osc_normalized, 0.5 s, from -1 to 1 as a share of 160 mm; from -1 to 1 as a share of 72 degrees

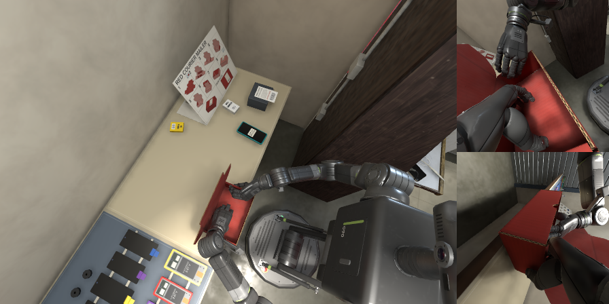R 455 -91 914, 82 -10 -57, 7 99 -7, 4, tips 16 38 123, 21 57 124, 4 57 124, -12 57 121, -27 57 110. L 431 59 877, -3 -2 -100, -8 100 -2, 80, tips 16 1 124, 22 -90 126, 4 -98 124, -13 -93 122, -28 -94 107. Base. Camera 411 136 1873, 14 -36 -92, -91 -40 2

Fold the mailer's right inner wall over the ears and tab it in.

[0.023, 0.001, -0.114, 0.000, 0.000, 0.000, 1.00, -0.028, -0.077, 0.048, 0.003, 0.053, 0.022, -0.002, 0.022, 0.008, -0.001, 0.005, 0.006, 0.000, 0.000, 0.000, -0.003, -0.002, 0.002, 0.000, 0.000, 0.000, -0.60, 0.000, 0.000, 0.000, 0.000, 0.000, 0.000, 0.000, 0.000, 0.000, 0.000, 0.000, 0.000, 0.000, 0.000, 0.000, 0.000, 0.000, 0.000]
